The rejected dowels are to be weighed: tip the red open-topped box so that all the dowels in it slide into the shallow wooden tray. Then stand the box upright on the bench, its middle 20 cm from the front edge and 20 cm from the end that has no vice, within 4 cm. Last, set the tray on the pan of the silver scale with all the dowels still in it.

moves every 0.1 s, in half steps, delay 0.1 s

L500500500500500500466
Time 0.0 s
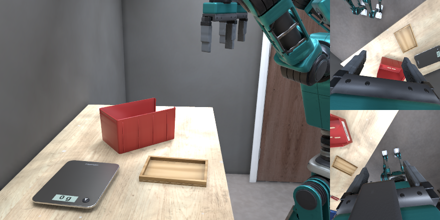C519 R562534546500600500577500564094e631493567 L538533485500600500423500436094e544492413

L492502500502496498500
L482504501504488496500
L468508502507478490500
L458512504509470486500
L450518505511462485500
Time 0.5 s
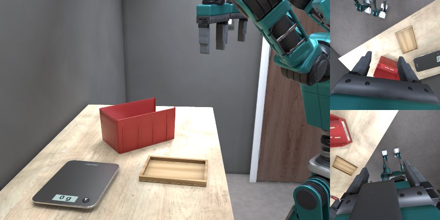C519 R562534546500600500577500564094e631493568 L533534486505600504432507427063e543495413

L446520505513458483500
L448522505513456481500
L450522505515454481500
L452524505515454483500
L452524505513454483500e491532487
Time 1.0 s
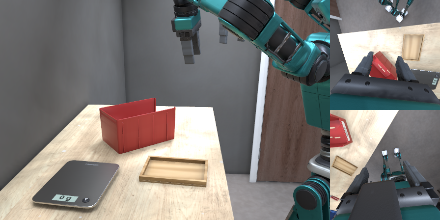C519 R562534546500600500577500564094e631493568 L519540487518596522470527408060e538504410

L454524505513454483500e493532488
L454524505513456483500e491540487
L454526505513456481500e493540488
L454526505515454481500e497536486
L456524505515454483500
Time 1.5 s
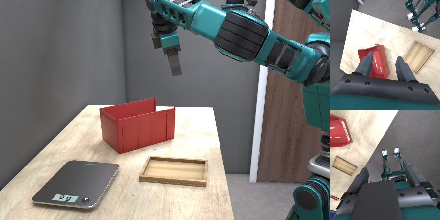C519 R562534546500600500577500564094e631493568 L506547488520588543517540410060e535515406

L456524503513454483500
L456526503513456481500
L454526505513456481500
L456526503513454483500
L456526503513454483500
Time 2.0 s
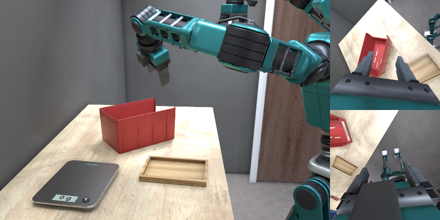C519 R562534546500600500577500564094e631493568 L493554490513578561560543433060e536520403

L456526503515454483500
L454526503515454481500
L454526503513454481500
L454528503513456483500
L456528503513456483500
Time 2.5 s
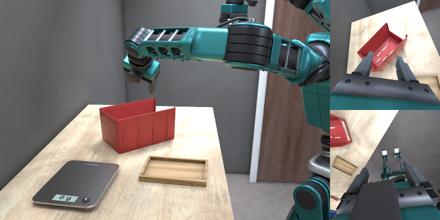C519 R562534546500600500577500564094e631493568 L480562491496568573589536472060e538519401

L456526503515454481500
L456526503515454481500
L454528503513454483500
L454528503513454483500
L456528505513456483500
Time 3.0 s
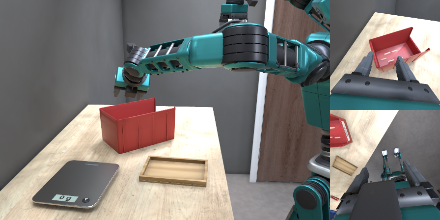C519 R562534546500600500577500564094e631493568 L468569491474560575596519518060e536520402

L458526506513458483500
L460524506513460485500
L468518504509468488500
L478512503507478490500
L488504503504488494500
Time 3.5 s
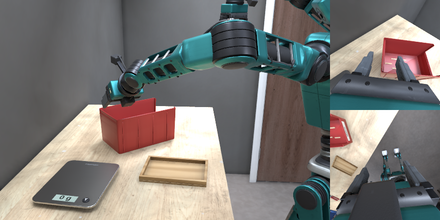C519 R562534546500600500577500564094e631493568 L457576493457558569585502552060e532519407

L496502502
hold
hold
L500502500500500500471
L496512506
L493526514
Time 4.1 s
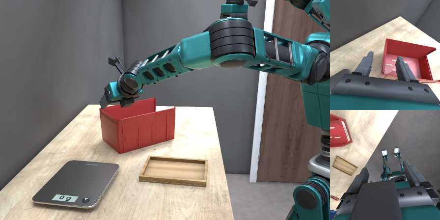C519 R562534546500600500577500564094e631493568 L456576493455557569584500555060e531519409

L489540521e479522521
L484548527e475534525
L484550525
L485544521
L487538519
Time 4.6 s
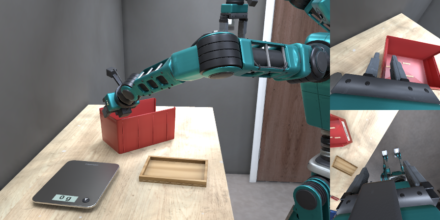C519 R562534546500600500577500564094e631493568 L453587499455558569584499555031e526527414

L489534517
L491526514
L496516508
hold
hold
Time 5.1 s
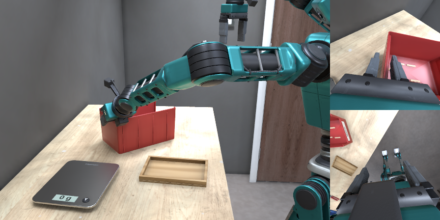C519 R562534546500600500577500564094e631493568 L450595503455557569584500555031e522531419

hold
L500500500500500500469
hold
hold
hold
hold
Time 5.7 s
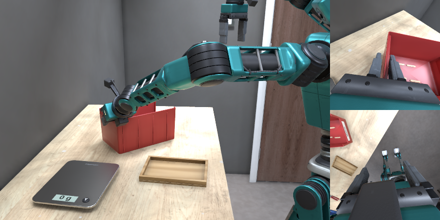C519 R562534546500600500577500564094e631493568 L450595503455557569584500555018e522531419

hold
hold
hold
L500480500
L502460500498500502500
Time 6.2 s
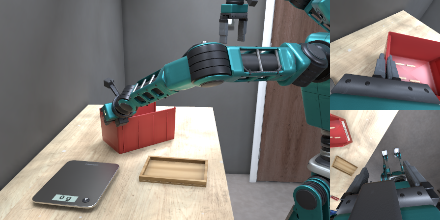C519 R562534546500600500577500564094e631493568 L450595503456557569584499555007e522531419

L508438500496502502500
L516428497494502500500
L523424489488504503500
L531422478475510509500
L536420468465514512500
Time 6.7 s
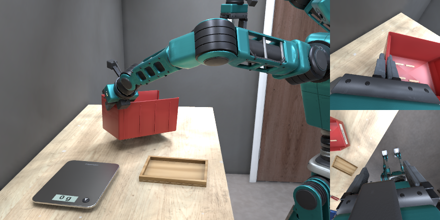C519 R562534546500600500577500564094e631493568 L453580502455561565585506552007e526517418

L536422462461516514500
L536430460461516516500
L534436460461516518500e555420513
L530442462463516520500
L528448464463516520500e550452505
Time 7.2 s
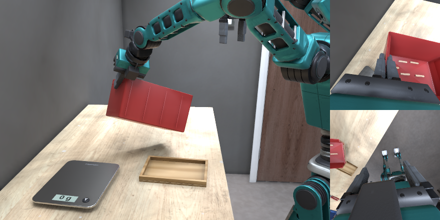C519 R562534546500600500577500564094e631493568 L463560491453575546588536532007e540491420

L526458463463516520500e542470494
L520464463463514520500e535482486
L518474461461514520500e527490484
L517488457461514518500e521496483
L513504451459510516500e515500487
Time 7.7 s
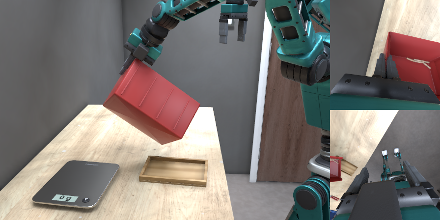C519 R562534546500600500577500564094e631493567 L469549480442577525580560501007e552483418

L509518446457508513500e505506490
L505528448457506512500e493512490
L501532450461504510500e483520489
L498530458468502506500e481520491
L498522470476500505500e482516495
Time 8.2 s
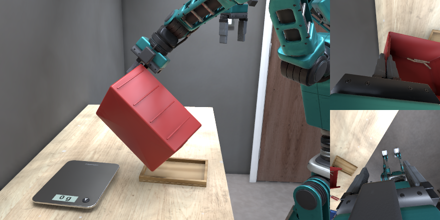C519 R562534546500600500577500564094e631493567 L471555466432574500570565470007e552485415

L497512482484500503500e488510499
L500504492
hold
L502498500
hold
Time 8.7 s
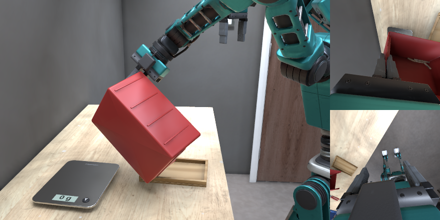C519 R562534546500600500577500564094e631493568 L470558461430571492569562462007e550488413

L502502502494498500500
L504506508490498501500e483506511
L505514516486498503500e469514516
L509524525480494505500e456514533
L510526531475494509500
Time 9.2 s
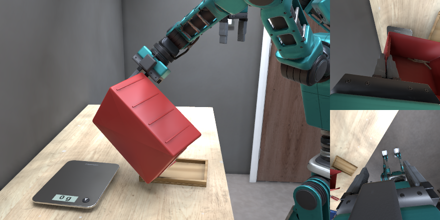C519 R562534546500600500577500564094e631493567 L471560463430570486568561460007e546489416

L514522535473494510500
L516514537473496510500e456506568
L518508533475498511500e463512558
L516504529479500511500e473508554
L518502529479502511500e477510551
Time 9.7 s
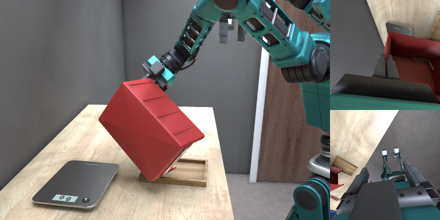C519 R562534546500600500577500564094e631493567 L474565472425557467565557450007e534491433

L518502529479502511500e475514549
L518504527481500509500e477518553
L517504525481500509500e479520551
L517504525479500511500e479522551
L517502525479500513500e483520557
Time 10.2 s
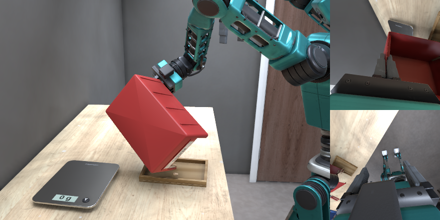C519 R562534546500600500577500564094e631493567 L479567480420543459559554440007e527495446

L517500525479502513500e490516560
L515500525477502511500e491520556
L515502525477500511500e491524556
L515506523481500511500
L511506517485500509500
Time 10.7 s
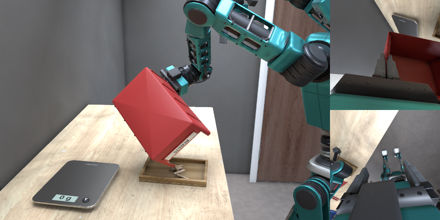C519 R562534546500600500577500564094e631493567 L484567487416525452553548430007e523501462

L507504510488500505500
hold
hold
hold
L495492490504500496500
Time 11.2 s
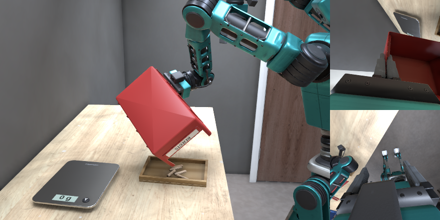C519 R562534546500600500577500564094e631493567 L485569490415518451551546427007e523504469

L487486479511500491500
L480478465519500485500
L473474452527500482500
L465476442533498478500
L467480440538496474500
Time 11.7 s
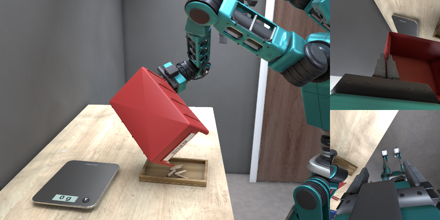C519 R562534546500600500577500564094e631493568 L481565482417535456556552435007e524499449

L488484467537494476500e515542379
L510486501537490480500e508536432
L518474531541488484500e506514470
L519462553543490488500e505498490
L516452567545492493500e502490504
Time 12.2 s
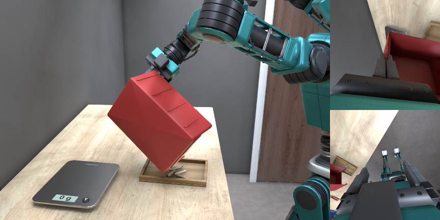C519 R562534546500600500577500564094e631493568 L479560478430566472571559463007e528508422

L512450575544494495500e501484510
L507458579544494495500e501482514
L507470581546492495500e499486518
L509486581544490495500e495490520
L513498577543488492500e493494524
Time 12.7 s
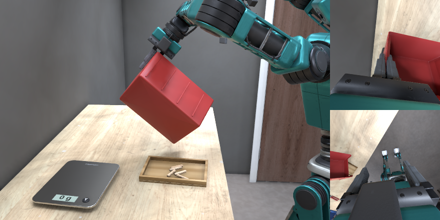C519 R562534546500600500577500564094e631493567 L482549498436577500577564498007e528505425

L516512575543484488500e491496523
L516524571543482487500e491498523
L514534569543482485500
L512542569541482484500
L508550569541480486500
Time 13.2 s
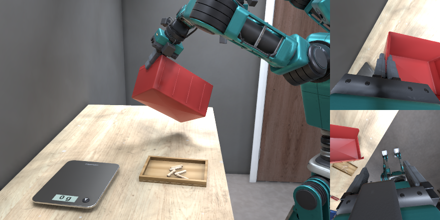C519 R562534546500600500577500564094e631493567 L485553519442578524580549535007e525504432

L506558568543480488500
L502564564545482489500
L498570560545482491500
L493576558545482493500
L491582554542484494500e479542547
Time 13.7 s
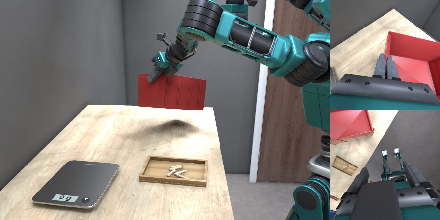C519 R562534546500600500577500564094e631493567 L485570537442568544573520566007e520510443

L494586540530490496500e487528553
L499586524516496497500e491524550
L501570510e494520536
L502548502502500498500e498508526
L502524498502500498500e499504510
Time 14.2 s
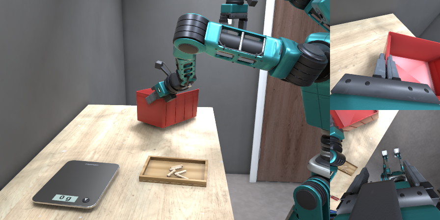C519 R562534546500600500577500564094e631493568 L483592547438558553566502575007e516519457

Le500502502
Le502496504
Le502494506
hold
L500504500500502500523
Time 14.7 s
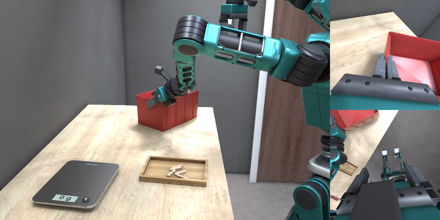C519 R562534546500600500577500564094e631493568 L484595547439557554566500575007e516520457

hold
hold
hold
L500500500
hold
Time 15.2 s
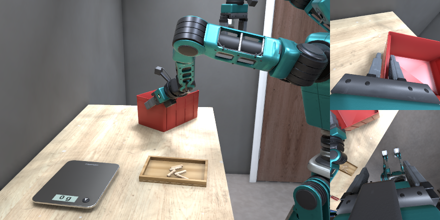C519 R562534546500600500577500564094e631493568 L484595547439557555567499575027e516520457

hold
hold
L504480496e504484494
L506458492e509468486
L509434484
L512418473500502500500
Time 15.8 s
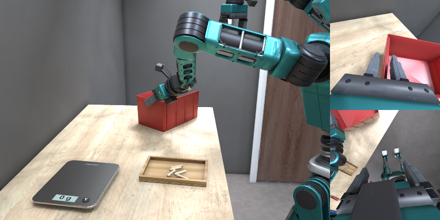C519 R562534546500600500577500564094e631493568 L484591546439557555567500575030e517516456

L507424444498514500500
L503440420498526500500
L502466430500526500500e523524379
L503488456500518500500e515536421
L500498470500512500500e511534445
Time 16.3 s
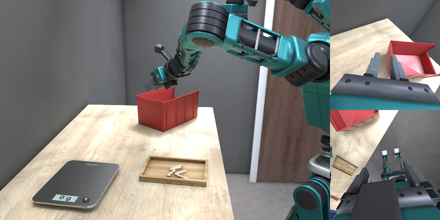C519 R562534545500600500577500564094e631493568 L486573531448557563577500564030e522512429

L498498470500510500500e513534447
L498496466500510500500e515540449
L498496468500510500500e515550451
L498498470500512500500e516542459
L500500470500512500500e520514465
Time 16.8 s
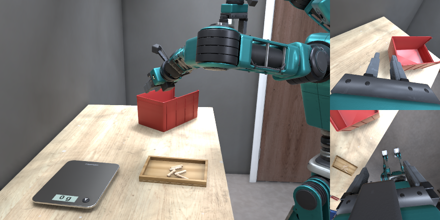C519 R562534546500600500577500564094e631493567 L486572522455557568583500555030e526524414

L502500468500512500500e524484471
L500502466498514500500e525452483
L496504464498512500500e527434490
L496504462500512500500e525448491
L494502460500510500500e523482481
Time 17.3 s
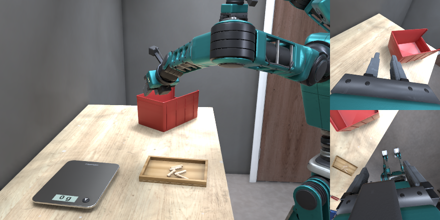C519 R562534546500600500577500564094e631493568 L486573513464558573590500545030e533517408

L494502460500510500500e522518467
L496506460500514500500
L498510458498516500500
L501510456498518500500
L499510454500518500500
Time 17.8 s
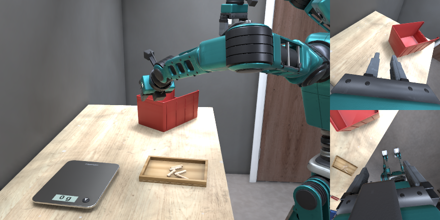C519 R562534546500600500577500564094e631493568 L485574501473558577594499534030e539521400

L497514446500518500500
L495526420500526500500
L494536397500534502500
L495544389500538502500
L494554395500536500500
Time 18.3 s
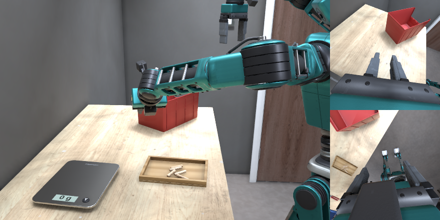C519 R562534546500600500577500564094e631493568 L484580481491557581599500512030e545527393

L495558410500532500500
L498558426498526500500
L499548448498518500500
L500534468498510500500
L501518484498506500500
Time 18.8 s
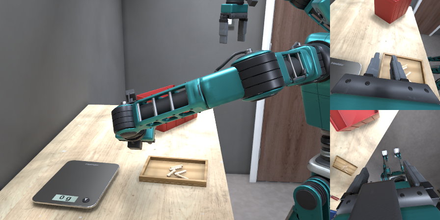C519 R562534546500600500577500564094e631493568 L483594459512557581599500485030e541533395

hold
hold
hold
L500510502
L500520506
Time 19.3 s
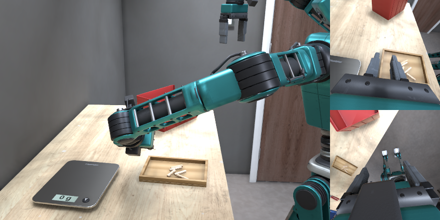C519 R562534546500600500577500564094e631493568 L483596457515557581598500482030e540533396

L501532512500498500500
L501540514
L503548516
L503552516
L501546516
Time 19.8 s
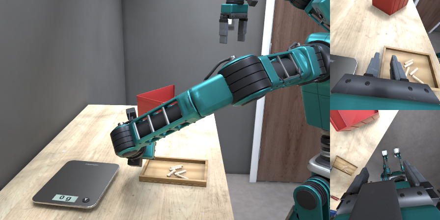C519 R562534546500600500577500564094e631493568 L484607460514557581599500483030e537535399

L501538512
L502528508
L502520506
hold
hold
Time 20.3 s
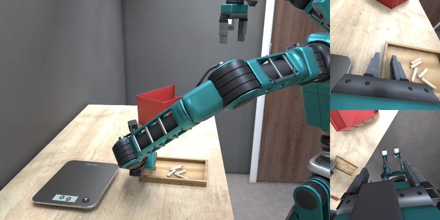C519 R562534546500600500577500564094e631493568 L484615463514557581599500483030e533539403

L500500500
hold
L500500500500500500470
hold
hold
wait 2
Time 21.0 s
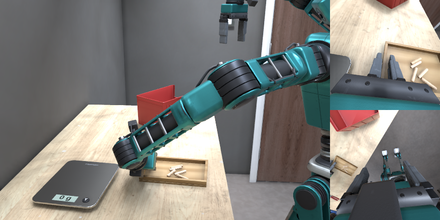C519 R562534546500600500577500564094e631493568 L484615463514557581599500483016e533539403

hold
hold
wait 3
L498486500
L496470498
L486454493500494500500
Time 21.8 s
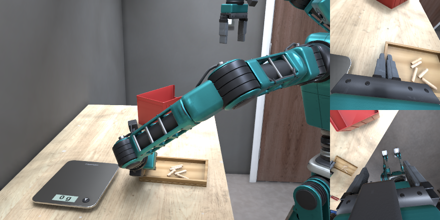C519 R562534546500600500577500564094e631493568 L484614463514557581599500483007e533538403

L477446487500488500500
L463448480500478498500
L451454475500470498500
L446462471502464500500
L442472469502464500500
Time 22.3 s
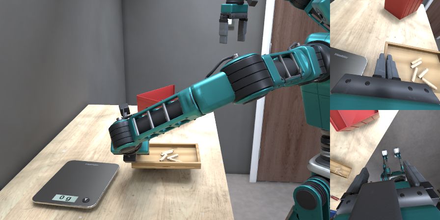C519 R562534546500600500577500564094e631493567 L476601459501558582600499499007e538534398

L440480468500464500500e511502491
L440484466500464500500
L440488464500464500500
L442494465500462500500
L440500464500462500500
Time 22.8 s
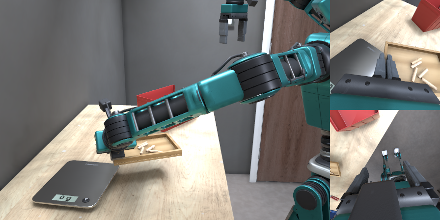C519 R562534546500600500577500564094e631493567 L459595449473557577594500533007e540534396

L440502462500464500500
L442506465500464500500
L442510465500464500500
L444514463500464500500
L446520463500464498500
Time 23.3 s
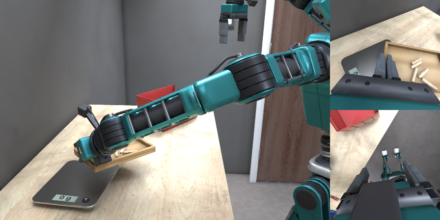C519 R562534546500600500577500564094e631493567 L443597439447557563577500564007e538534398

L448526465500464498500
L452530467500466500500
L459536474500474500500
L471542480500482500500
L483536489
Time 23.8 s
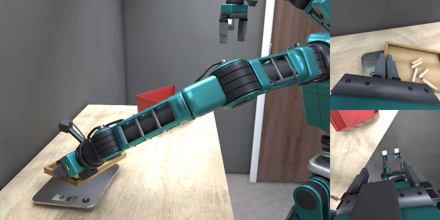C519 R562534546500600500577500564094e631493567 L429604430431557544553499585007e532539404

L492528496
L498516498
hold
L502500500500500500500
hold
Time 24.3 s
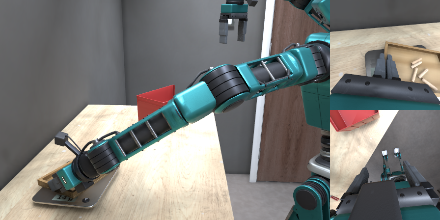C519 R562534546500600500577500564094e631493567 L426611428429557541550500587007e529542408

hold
L500500502500500500533
hold
hold
L500500500
